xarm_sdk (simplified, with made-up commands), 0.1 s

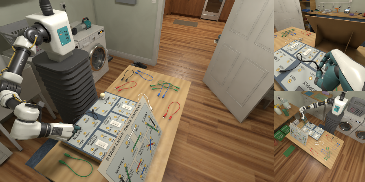R 458 -436 169, -16 58 -80, 97 26 0, 2, tips 17 34 106, 18 58 108, 7 45 63, -10 43 55, -22 42 50. Base. Camera 913 -711 830, -29 68 -67, 91 41 3
arm.set_servo_cartesian([457.7, -435.7, 169.2, -179.9, -36.6, 104.8])
arm.set_gripper_position(22)
arm.move_thumb(16.9, 34.1, 106.2)
arm.move_index(18.4, 57.8, 107.6)
arm.move_middle(6.5, 45.3, 62.9)
arm.move_ring(-9.9, 43.5, 55.2)
arm.move_little(-22.0, 42.2, 50.3)
base.move(0.0, 0.0, 0.0)

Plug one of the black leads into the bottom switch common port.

arm.set_servo_cartesian([466.7, -435.1, 209.3, -179.7, -26.7, 104.7])
arm.set_gripper_position(0)
arm.move_thumb(17.6, 42.0, 102.2)
arm.move_index(19.4, 50.7, 103.6)
arm.move_middle(6.5, 45.3, 63.0)
arm.move_ring(-10.0, 43.6, 54.8)
arm.move_little(-21.5, 41.9, 50.8)
base.move(-0.1, -0.1, 0.0)
